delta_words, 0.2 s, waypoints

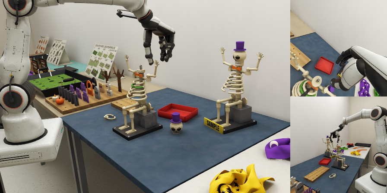R 42 218 1232, 0 100 0, 72 0 70, 64, tips 21 24 177, 34 108 178, 9 109 178, -14 57 94, -30 56 84. Camera 542, -2 30 95, 100 7 0

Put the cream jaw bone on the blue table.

R left 49 up 14 near 4 cw 6 close 1t500500500r500499500l500500500
